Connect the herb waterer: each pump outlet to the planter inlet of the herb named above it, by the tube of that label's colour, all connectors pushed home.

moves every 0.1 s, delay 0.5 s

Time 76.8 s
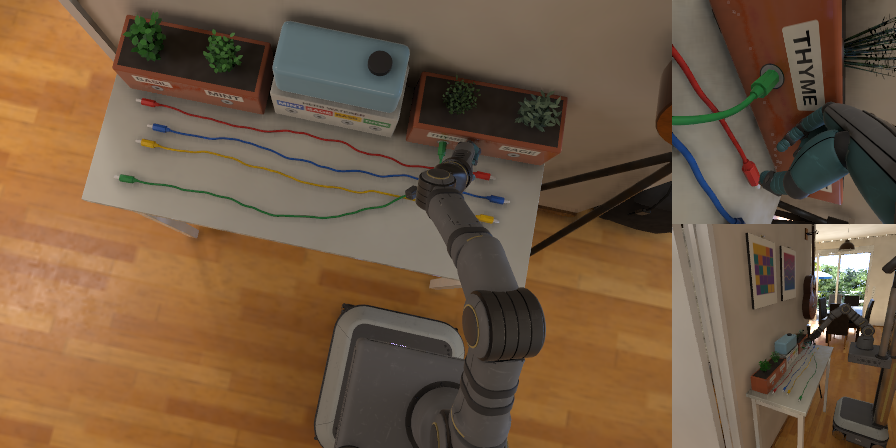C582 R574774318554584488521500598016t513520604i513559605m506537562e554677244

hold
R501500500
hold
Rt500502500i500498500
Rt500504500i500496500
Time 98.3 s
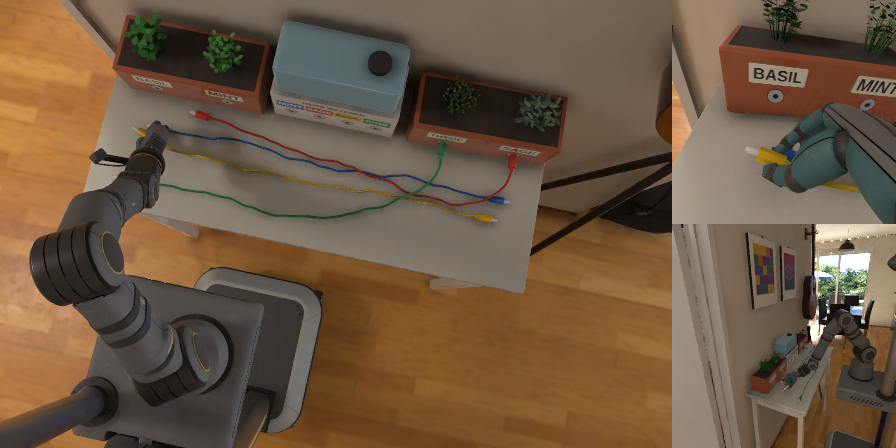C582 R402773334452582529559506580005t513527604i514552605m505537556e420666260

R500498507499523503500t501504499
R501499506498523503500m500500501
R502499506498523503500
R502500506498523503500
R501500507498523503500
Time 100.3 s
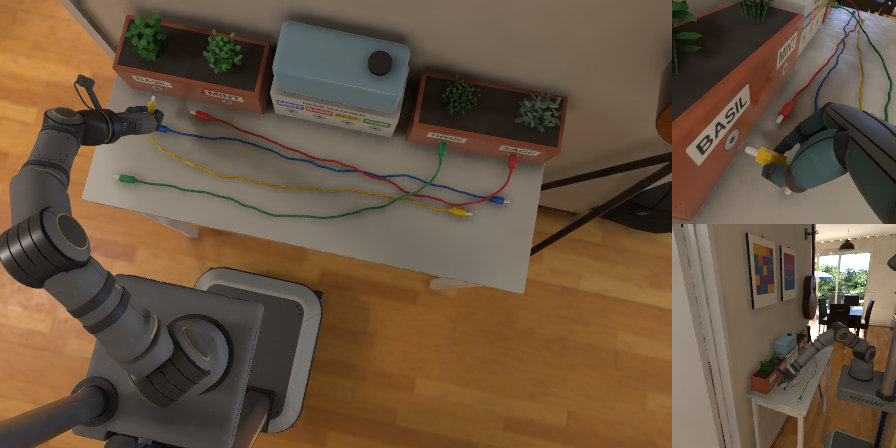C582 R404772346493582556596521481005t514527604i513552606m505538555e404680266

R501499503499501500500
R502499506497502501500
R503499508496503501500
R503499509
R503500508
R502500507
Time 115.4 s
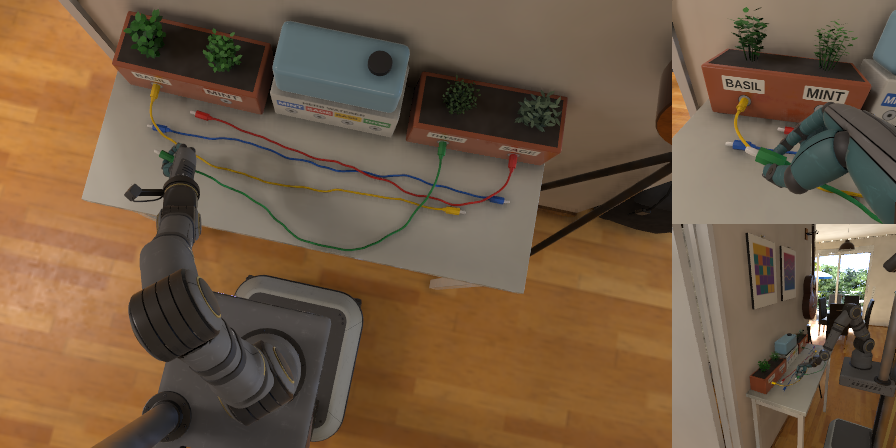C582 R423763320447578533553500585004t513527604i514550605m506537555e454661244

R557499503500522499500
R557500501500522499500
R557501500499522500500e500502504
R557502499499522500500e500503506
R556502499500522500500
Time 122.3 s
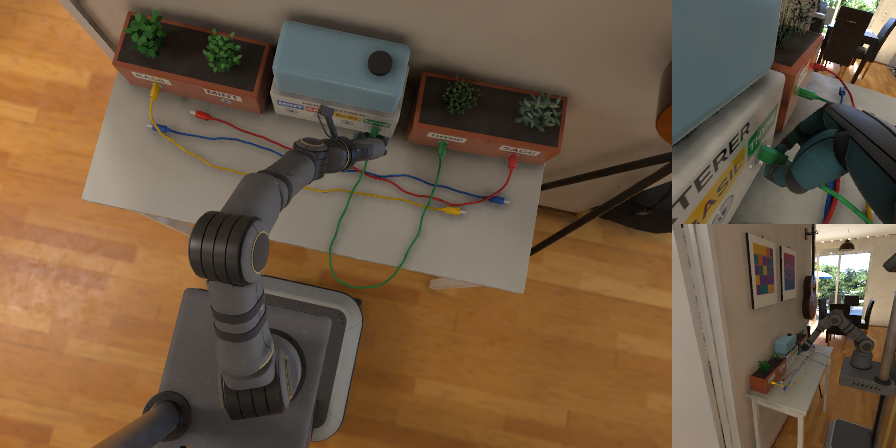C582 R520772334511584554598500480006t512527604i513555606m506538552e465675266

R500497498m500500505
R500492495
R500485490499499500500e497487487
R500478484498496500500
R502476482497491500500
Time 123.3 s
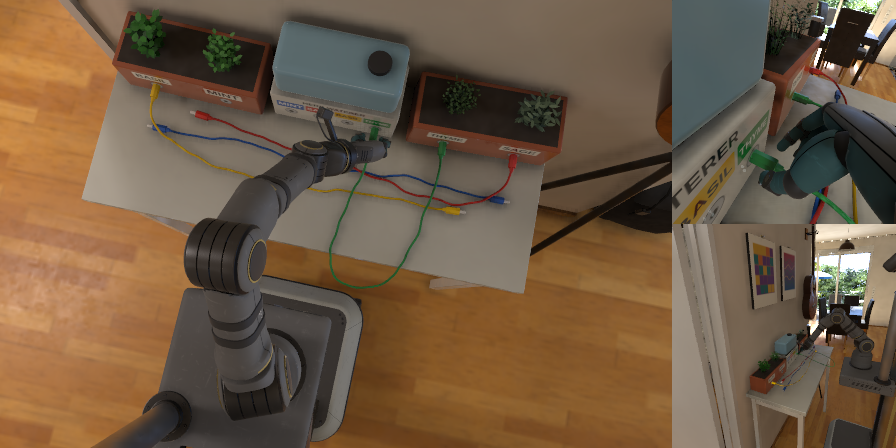C582 R519766330509584553599500483016t513520604i513560605m506537562e465669260

R512495485490481494500
R513496486490481493500
R513497487490481492500
R513497487490482491500
R512497487489483491500
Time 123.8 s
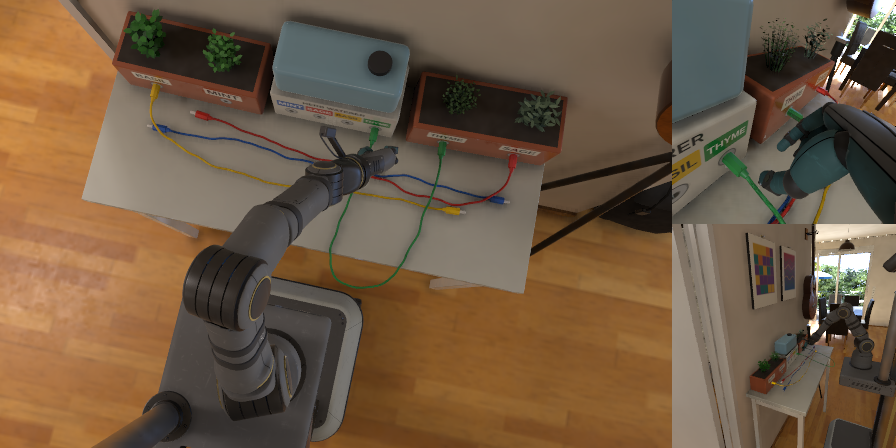C582 R522760322498589545599496512016t513520604i513560605m506537562e469663251

R512497488489483490500
R512498489489483490500
R513498489489484489500
R512499489488484489500
R512499489488484489500
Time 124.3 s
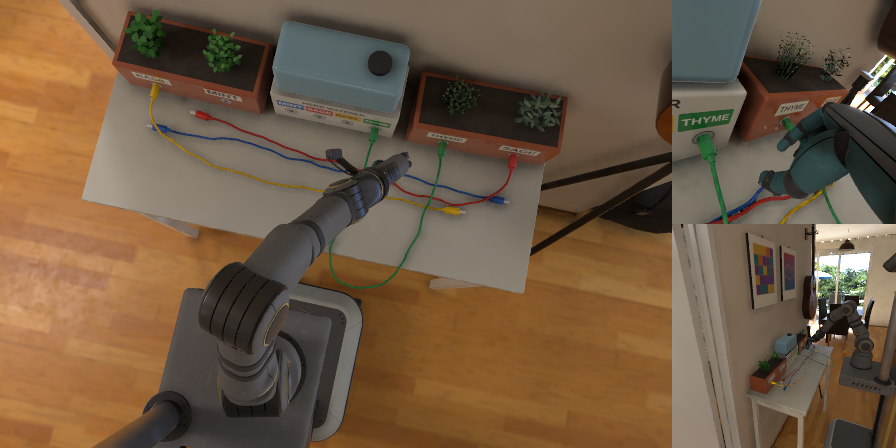C582 R528759316499596530591489541016t513520604i513560605m506537562e474660246

R512499490488485489500
R512499490488485488500
R512499491488485488500
R512500491488485488500
R513500491489485488500
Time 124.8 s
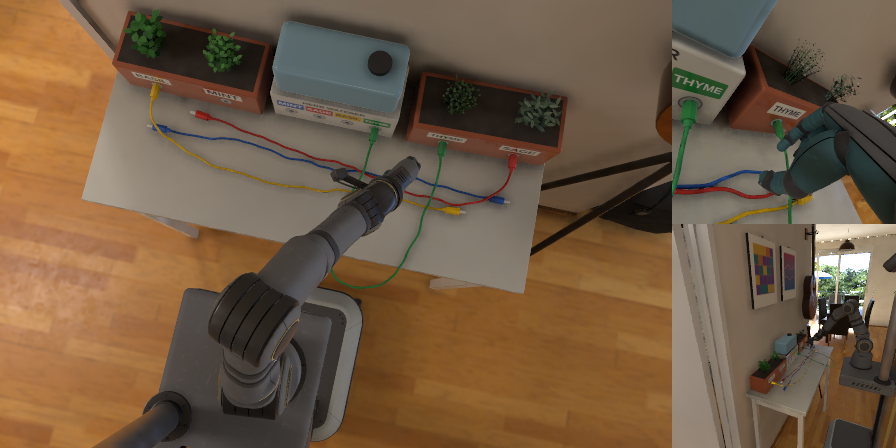C582 R533758310509599513575484565016t513520604i513560605m506537562e476659244

R513502491489484488500
R513503491489484489500
R512505492489484489500
R512506493489484489500
R512508494490484489500
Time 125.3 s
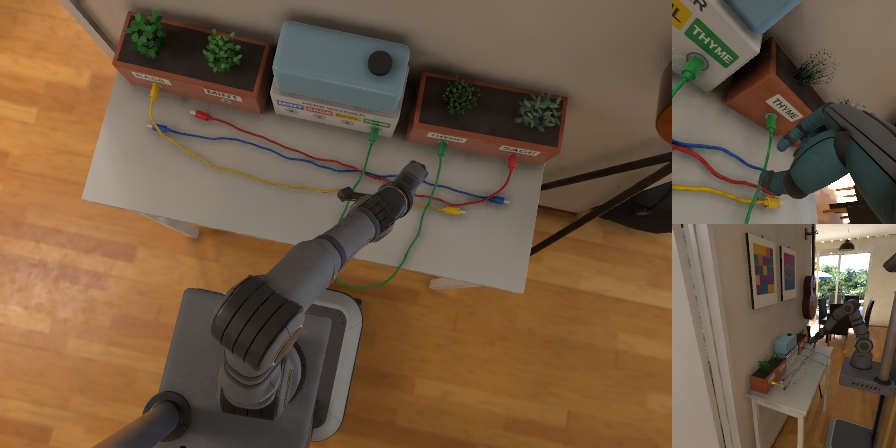C582 R539758305526597499554486583016t513520604i513560605m506537562e477659243

R513511494491486490500
R514514494493487491500
R514516495495491494500
R513517496
R510513498
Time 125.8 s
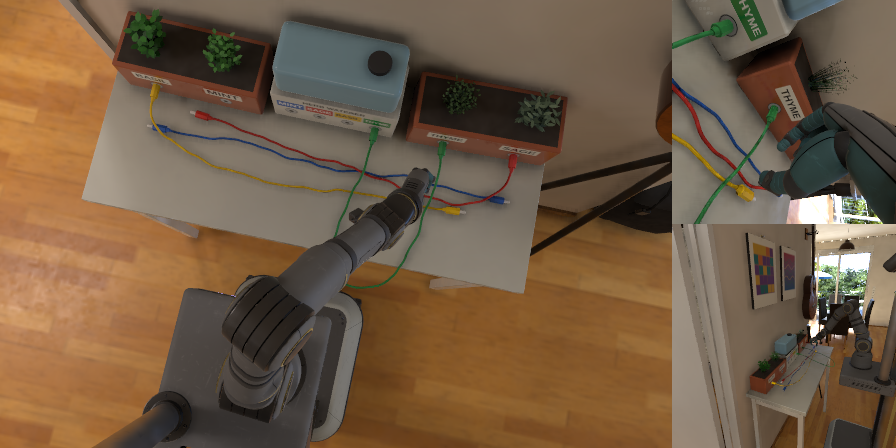C582 R545760301544589492530494595016t513520604i513560605m506537562e481660243

R506507499
hold
hold
hold
R501506499
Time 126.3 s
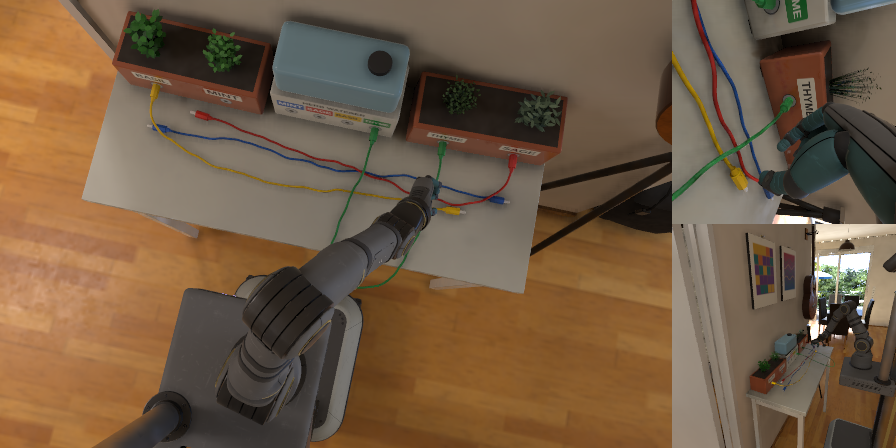C582 R551766299554584492515500599016t513520604i513560605m506537562e487663247

R502512498
R504519496500499499500
R505521495
R505523495
R505523496
R505520497
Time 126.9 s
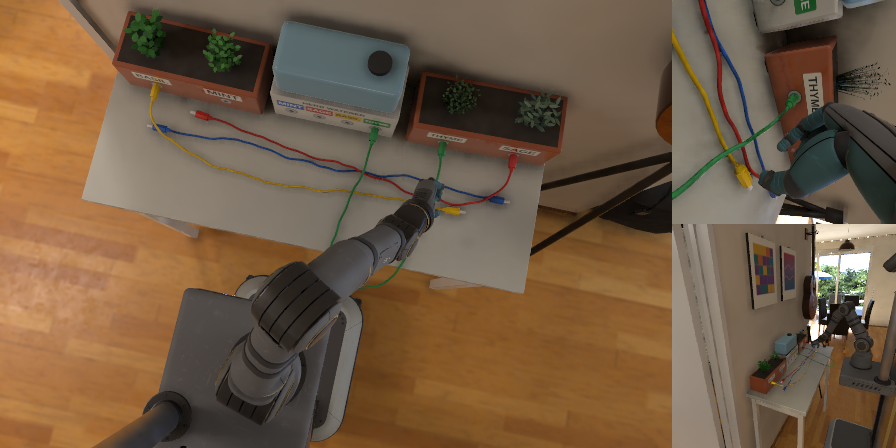C582 R552768298554584492515500599016t513520604i513560605m506537562e489665249

R505516498
R505509501
R506504503
R508501504
R509500503
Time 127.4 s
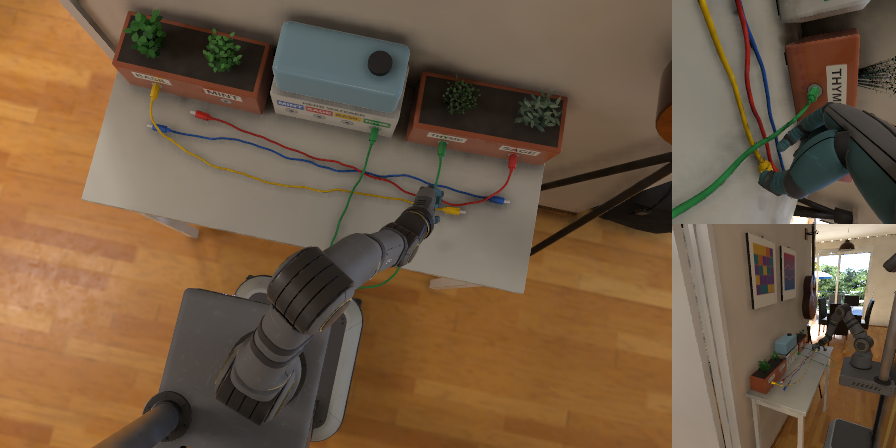C582 R554778296555583492514500599016t513520604i513560605m506537562e493670254

R510500502
R510500501
R510500501
R508500500
R505499500i500499500
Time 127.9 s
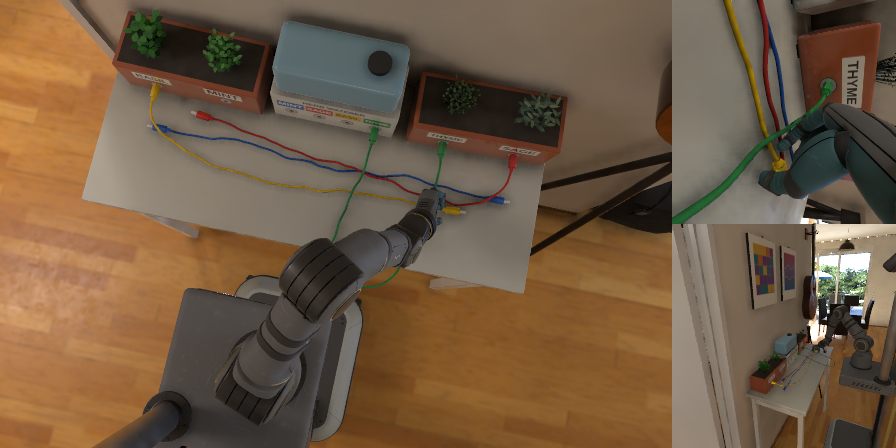C582 R557781297555583492514500599016t513520604i513560605m506537562e495673256

hold
R501500500
hold
hold
hold
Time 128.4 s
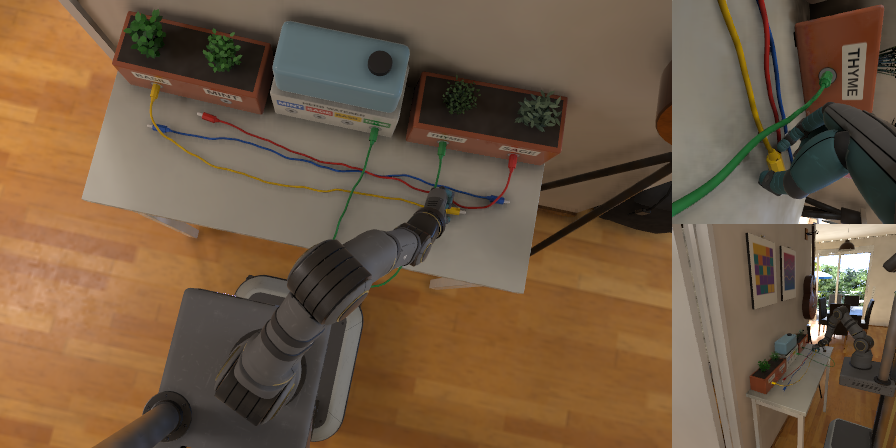C582 R561781297555583492514500599016t513520604i513560605m506537562e498674255

hold
Ri500501501
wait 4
R500501501t500504500i500494500
R500502501
R500502500t500504500i500493499
Rt500504500i501493499
Rt500504500i501493500
R501498500t500504500
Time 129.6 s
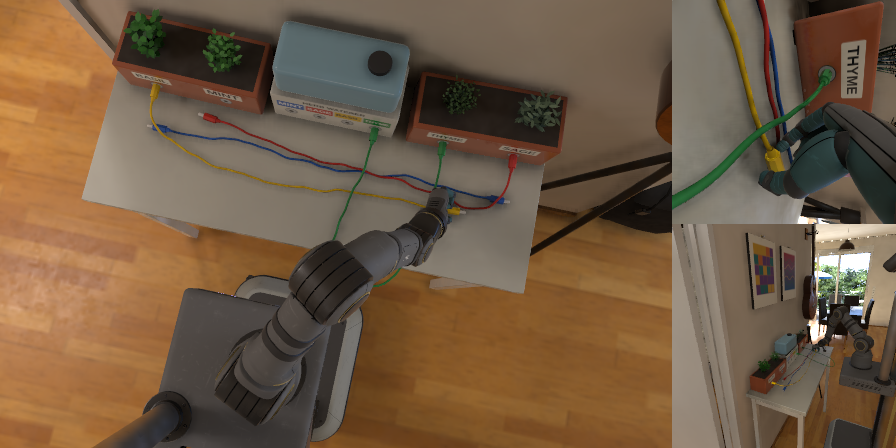C582 R561781297555583492514500599016t513520604i513559606m506537562e498674255

R500493500t500502499i500497499
R500486500t501510497i502489496m500499499
R497476502500497500500t501514496i502486495m500500497
R493470504500493500500t501510498i502491497
R487469506500488501500m500500497
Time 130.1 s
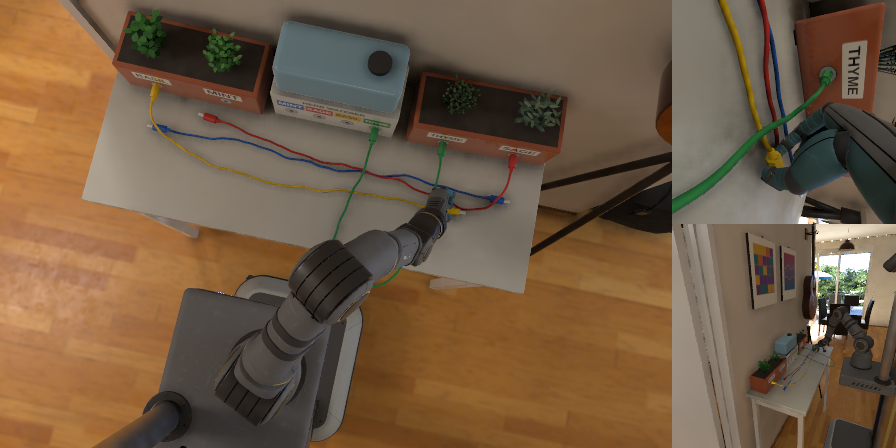C582 R561781298555583493514500599007t513525604i513551606m506537562e498674256

R482472508500483501500m500500497
R478478511500480501500i501490497
R474483513500478500500t501512497i501489496m500500497
R472487514500477500500t501510498i501490497
R471489514500477501500t501509498i501491497m500500498
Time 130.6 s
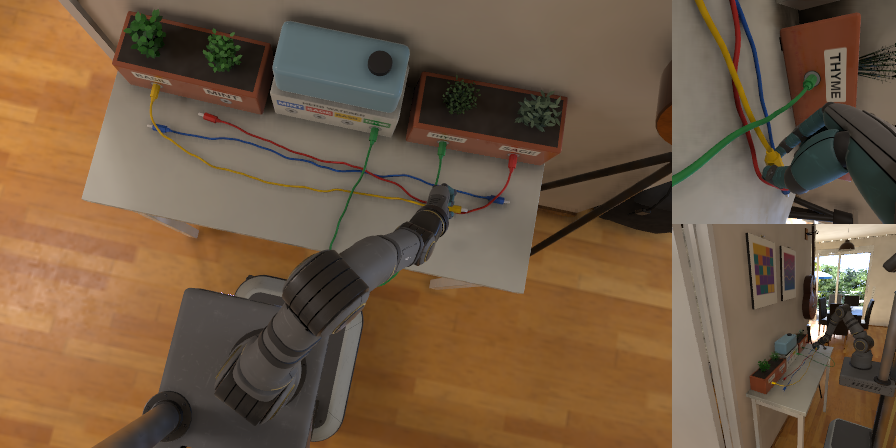C582 R560773298555583495509500600005t512525604i514549606m506537559e496667248

R470491514499477501500m500500498
R470493514499477501500
R469494515500477501500
R469496514500477501500
R469498514500477501500
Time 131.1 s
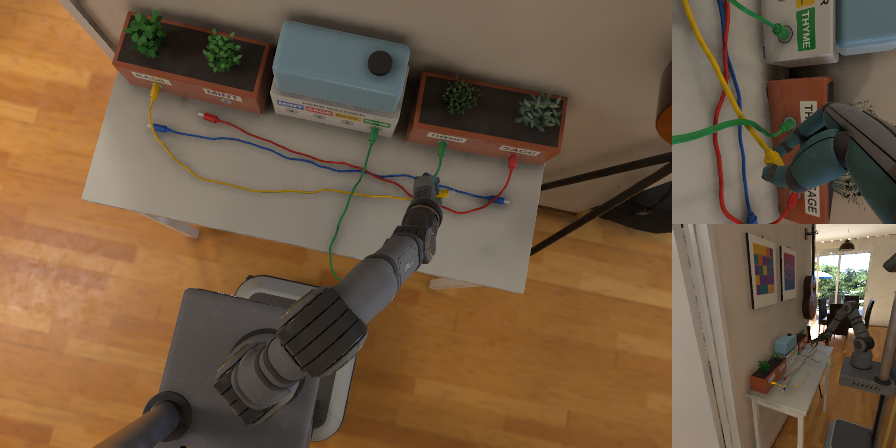C582 R549764304554583513477500597005t512526605i513549606m506537555e495663239

R469499514499478501500
R469500514499478501500
R469501513499478501500
R470502513500477500500
R470503513500477500500
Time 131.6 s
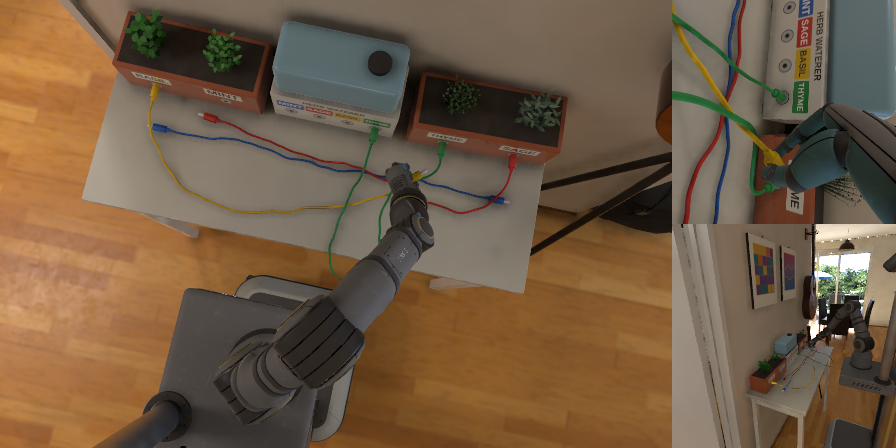C582 R535761311545584530445500583005t512526605i513549606m506537554e494662238

R469504513500477501500
R469504513500478501500
R471506513499478501500
R473508513499479500500
R478515514499483500500
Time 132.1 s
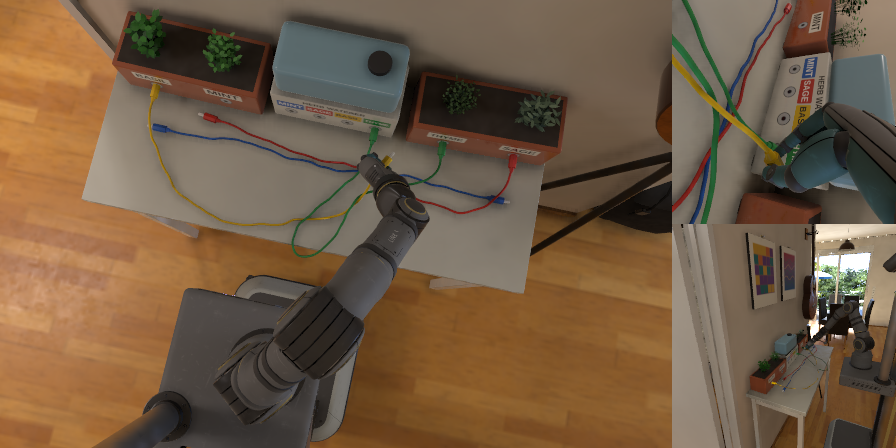C582 R520761317532585543420500560005t512526605i513549606m506537554e495664242

R484521514500487500500
R491522512500492500500
R497519509
R500511505
hold
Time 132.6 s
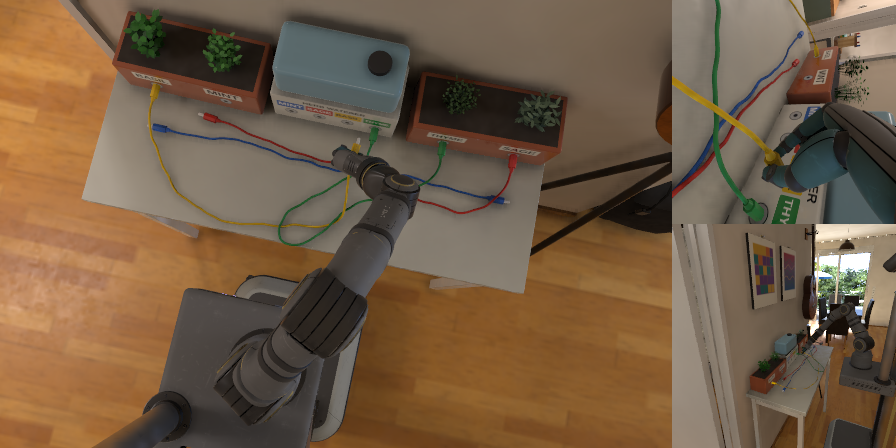C582 R507764323515585550404500529005t512526605i513549606m506537554e497668248

R500501500
hold
hold
R501499504
R501499508499501500500
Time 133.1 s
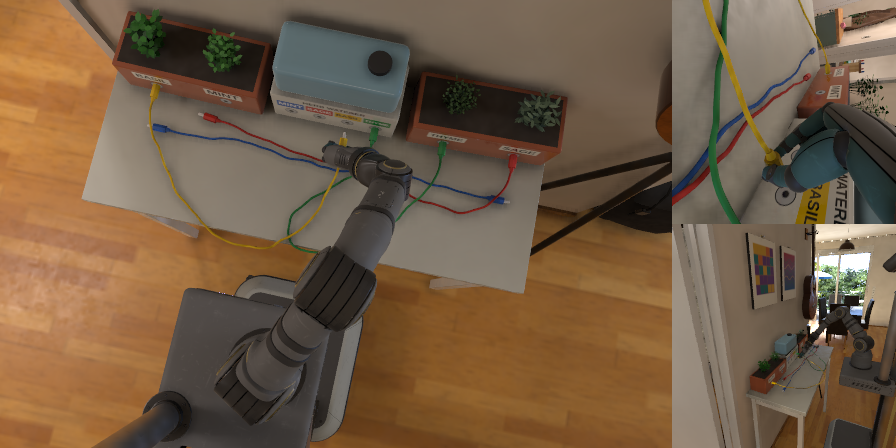C582 R503772328511585551402500520005t512526605i513549606m506537554e500674254

R501499511
R502499511
R502499509
R502500508
R501500506
R501499506
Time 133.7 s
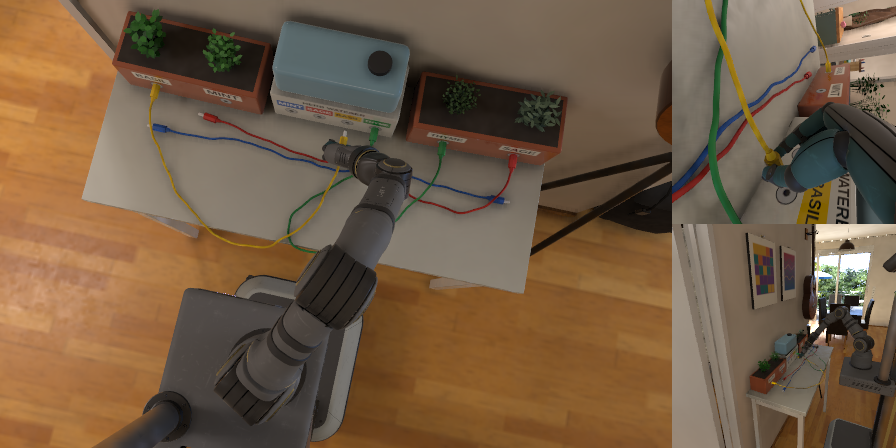C582 R503772329511586551402500521005t512526605i513549606m506537554e499674255

R501499505
R501500505
hold
Rt500510497
Rt500512496i502489496
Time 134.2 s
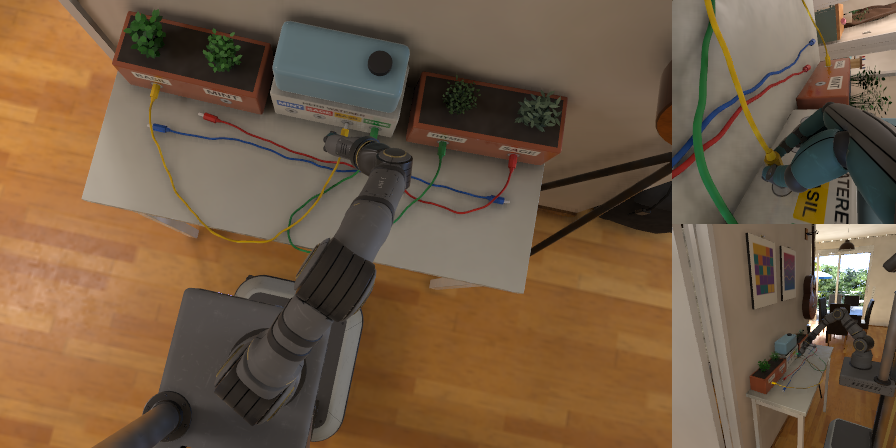C582 R504772333511586550402500521005t512526605i513549606m506537554e499676257

Rt500514496i502487496m500501499
Rt500515495i502486495
Rt500519493i503481492
R502499502499499501500t502527488i506473486
R503499502498498501500t502529487i505472484
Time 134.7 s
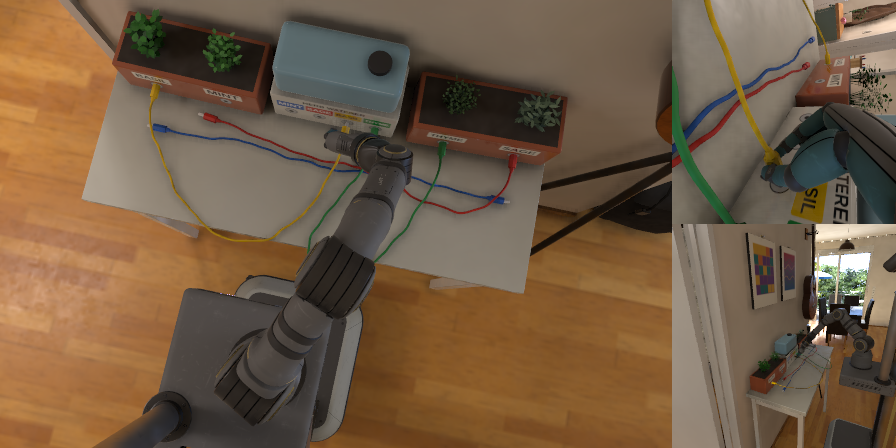C582 R504772334511586550402500521005t514526605i513549606m506537554e499677257

R502500503i502472484
R503499506499498500500i505472485
R504499508
R504500508
R504500509
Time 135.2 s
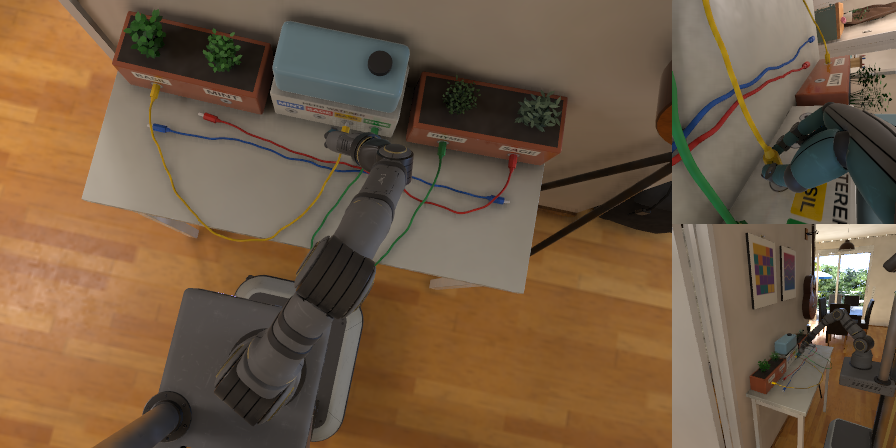C582 R505772334510586550402500520004t514527604i515549606m506538553e500677258

R504500510
R504499512
R505500512
hold
R504500508
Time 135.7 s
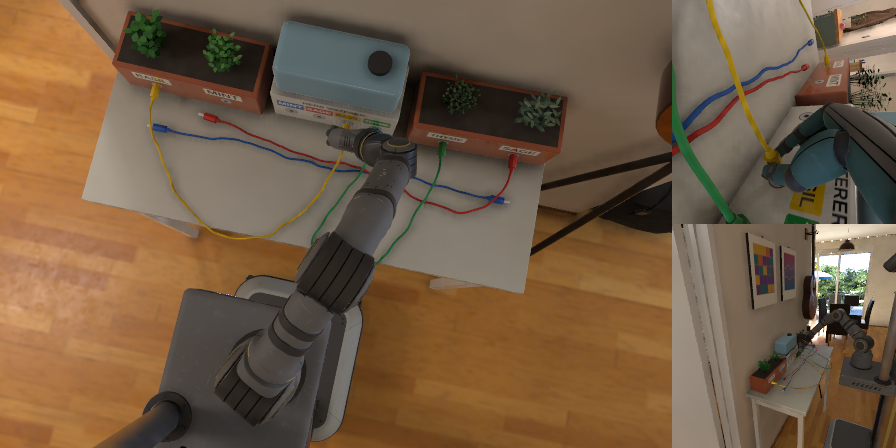C582 R505772336509587549402500518004t514527604i514548606m506538553e500679259

hold
hold
R503500504
R503500501e504498496
R502500498
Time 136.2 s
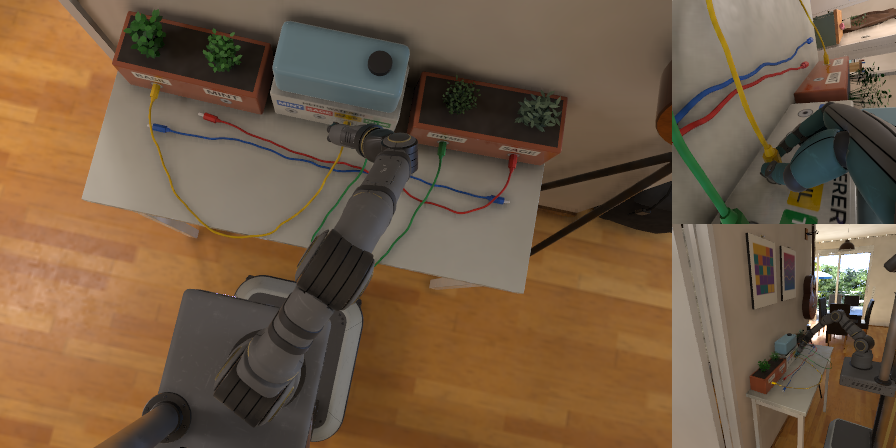C582 R505772337508587548402500518004t516527604i514549606m506538553e500680260

R502500496
R502500497
hold
Rt503528487
hold
hold
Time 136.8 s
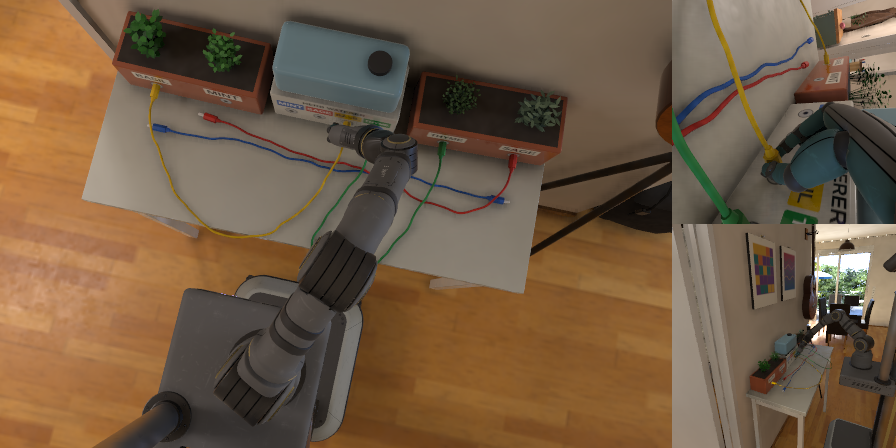C582 R505772337509587549402500518004t514527604i513549606m506538553e500679259

Rt502515495i503484494
R502499499t499500500i500499500
R501494496t500499500i500501500
R500488493t500498500i500501500
R497480488498502500500t500498500i500501499
R493475485497504501500t500497500
R487475485494509502500t500493500i499507499m500498503
R484479487491513504500t500496500m500499503
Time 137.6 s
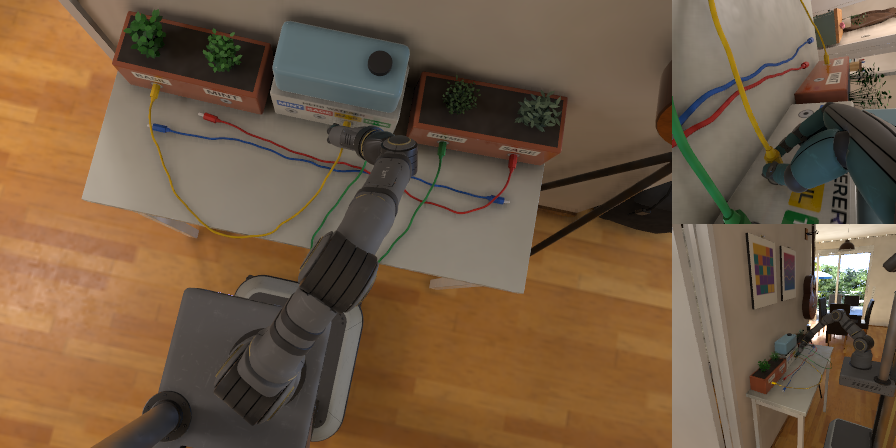C582 R505772336509587549402500518006t513527605i513551607m506538553e500678259

R482485490489516505500m499499506
R481490493488517506500m499500505
R480494495488518507500m500500503
R479496496489518507500i500499500m500500502
R478497496490518508500m500500502
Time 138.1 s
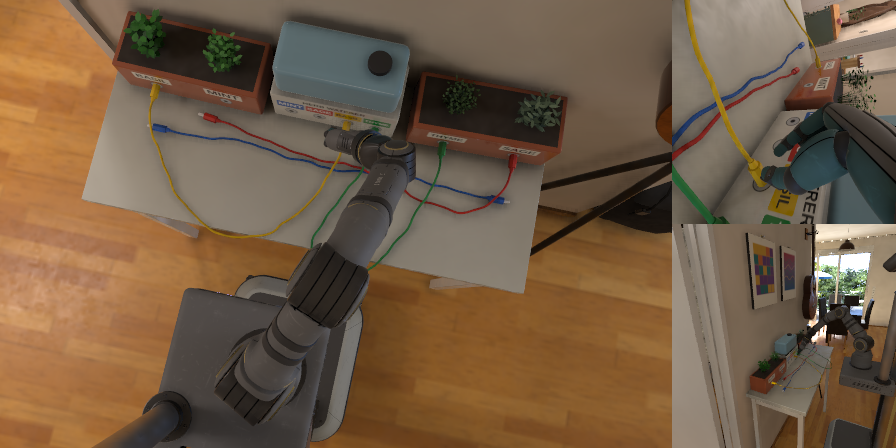C582 R503764331511588546403500523010t513523604i513554606m506538553e496671254

R478498496490518509500
R478498496490517509500m500500502
R479499497491517510500m500500502
R479498499492518510500
R479499499492518511500
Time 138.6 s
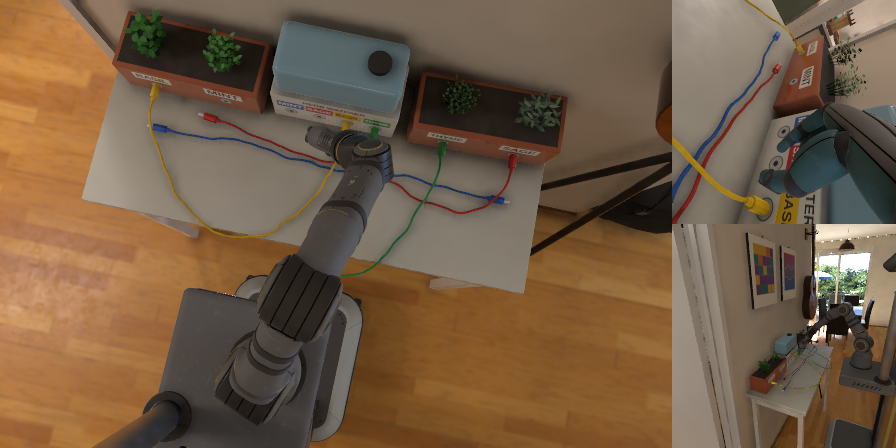C582 R494759327511596524414497551014t513521604i512559605m505536559e487664250

R479498500493518511500
R479499501493517511500
R479499503494517512500
R479499504495517512500
R479499505496518513500
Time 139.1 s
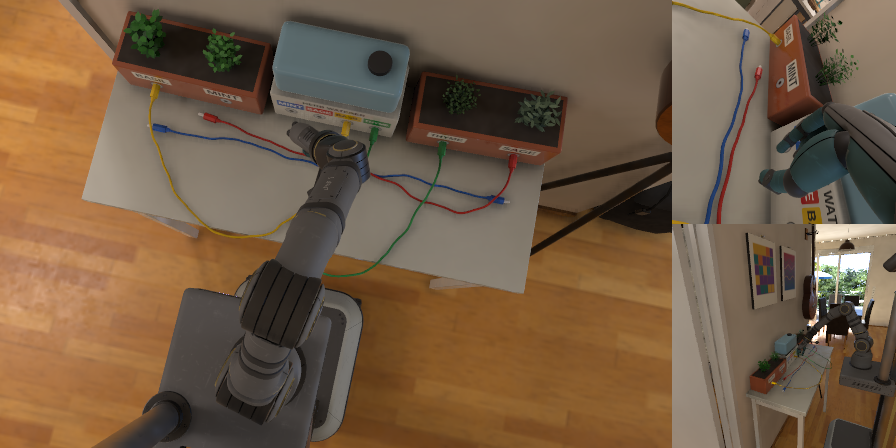C582 R483759325501600508432495573014t513521604i512558605m505536562e482662248

R480499506496518513500
R481500507497518513500
R481500508498518513500
R481500509499518513500
R481500510500518513500
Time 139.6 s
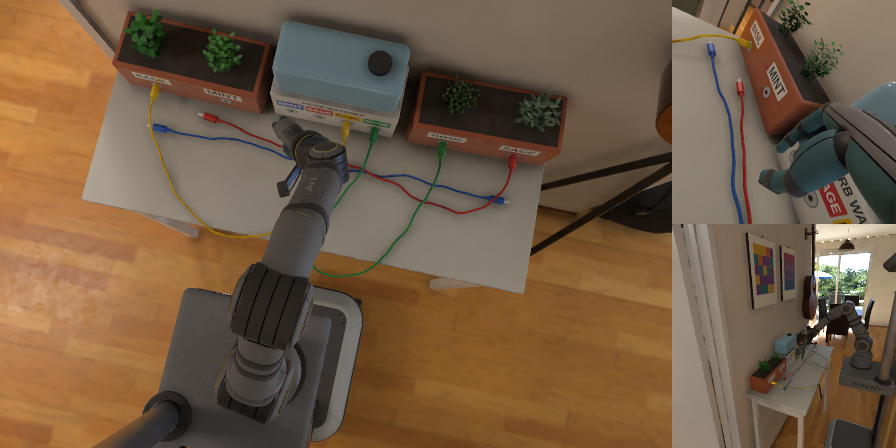C582 R474758326486599501453493588014t513521604i512558605m505536562e480662248

R481500510500517513500
R482501510501517513500
R482503510502518513500
R482504510502518513500
R482506509503518513500
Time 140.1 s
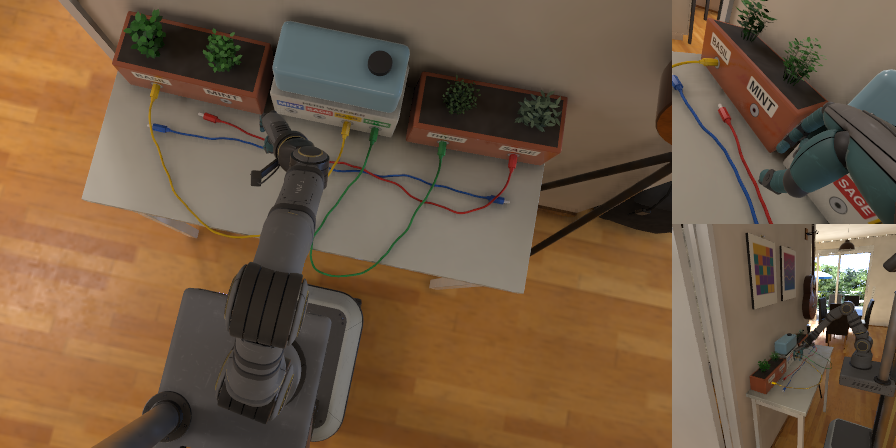C582 R463758329465594504484490598014t513521604i512558605m505536562e479662248

R483509509503517512500
R482513510504515510500
R482517511503511507500
R484517510502507504500
R488514507
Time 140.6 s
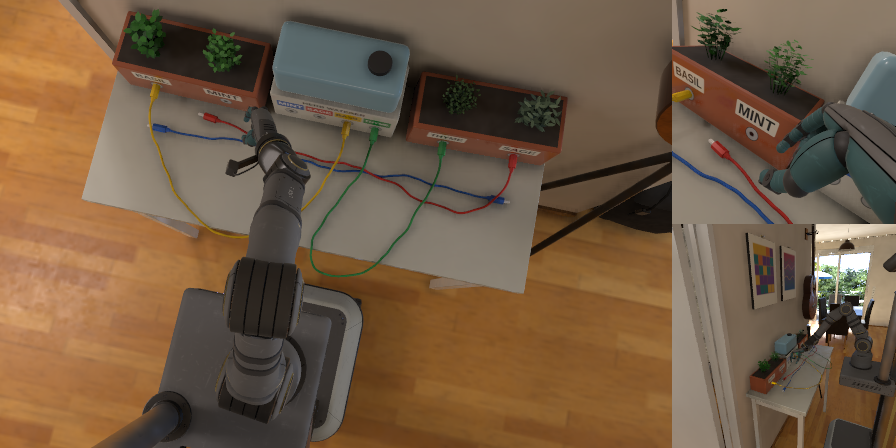C582 R455759334451586515510488599014t513521604i512558605m505536562e478663251

R493508504
hold
hold
R501500500
hold
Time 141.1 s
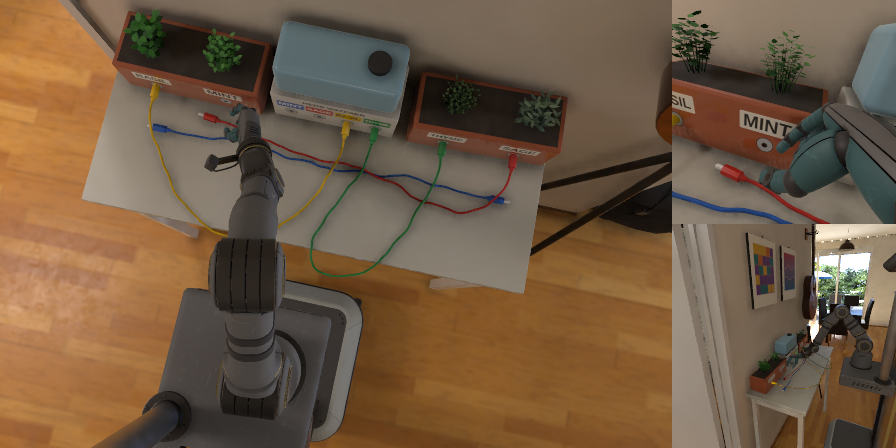C582 R447765338444578529531487594014t513521604i512558605m505536562e472667258

R500501501
R497505502
R493510505
R488517508
R483522510
R481525510
R481525510
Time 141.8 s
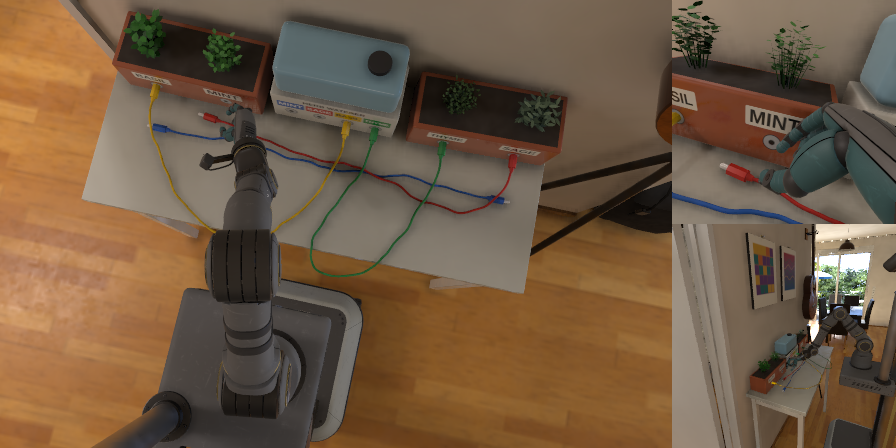C582 R445767340444577530532487594014t513521604i512558605m505536562e471669261

R485521508
R490515506
R495508503
hold
Rt499500500
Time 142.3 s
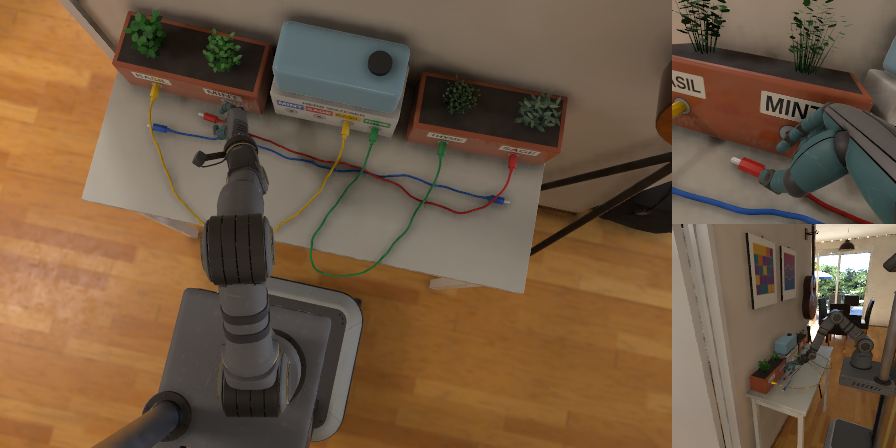C582 R438776343444577530532487594014t513521604i512558605m505536562e467677268

R500500500
hold
Rt499502500i501497500
R500501500t499504500i500495500
R500502500t499504500i500495500
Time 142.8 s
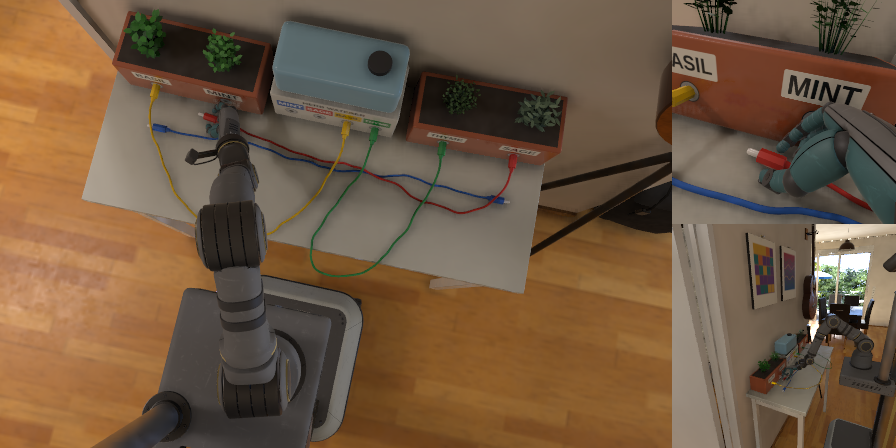C582 R434781345444577530532487594013t513521604i512558605m505536562e465681271

Rt499504500i500495500
Rt499504500i501495500
R501500501t499504500i501495500
R501499500t499502500i500499500
R500495497t499504499i501495499
R500489492500501500500t499508497i501491497m500500498
R502482487500503501500t500506498i501493497m500500497
R505477482500507501500t500504499i500495498
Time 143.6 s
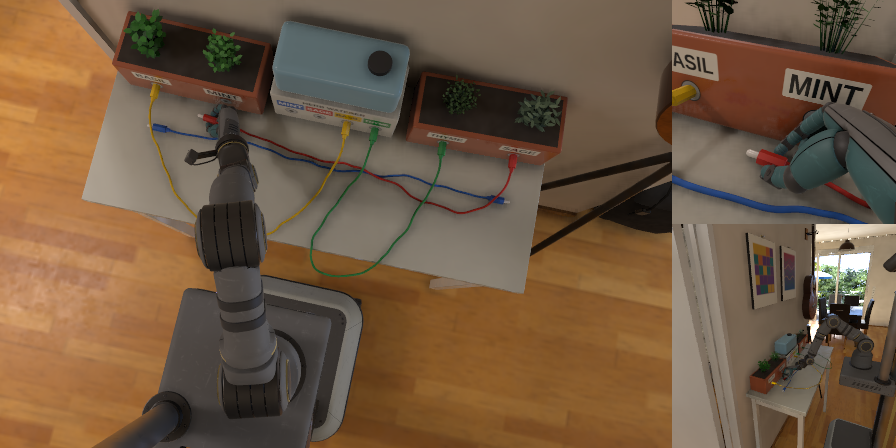C582 R434781345444577530532487594006t514525605i513552606m505536562e465681271

R509477480499512500500t501505499m500500497
R512479480498516500500
R517482482498519500500t501507498i501494498m500500497
R521485483498521501500t501508498i501493498
R523488484498521501500t501509497i501491497m500500497
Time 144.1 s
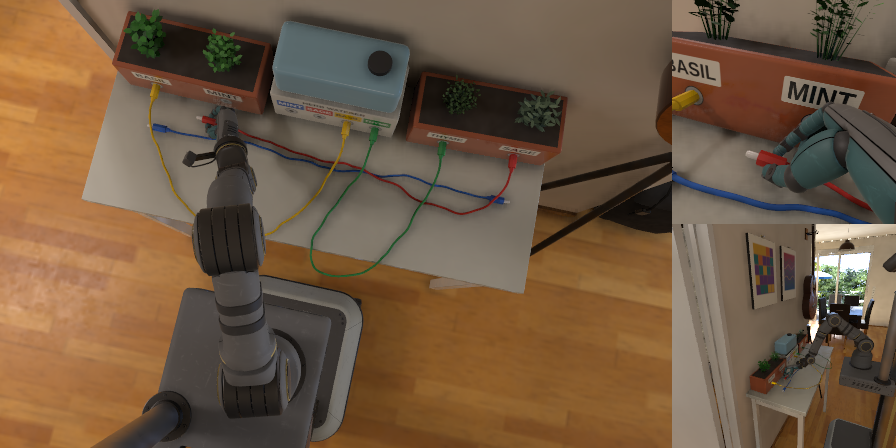C582 R434778343444577531533487593004t513526604i513550605m505536561e464678268

R524489485498521501500t501510497i502490497
R525490487498522501500t501511496i502489496m500500498
R526491488498522501500m500501498
R528493489498522501500
R528495490498522501500t501511497
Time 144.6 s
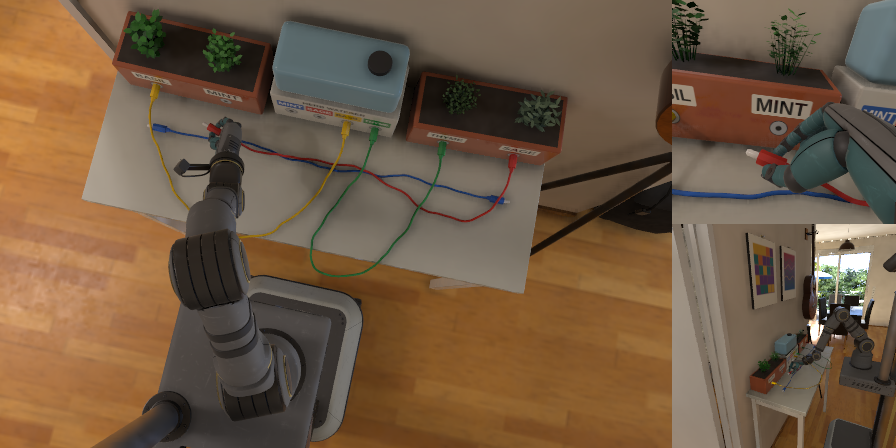C582 R441768334454577543558489581004t514526604i513550605m505536556e460667256

R529497492499522501500t501507498i501493498m500501499
R529499494499522501500t501504499i500496499
R530500496499521501500m500500501
R530502497498521502500m500499502
R530504499498522502500
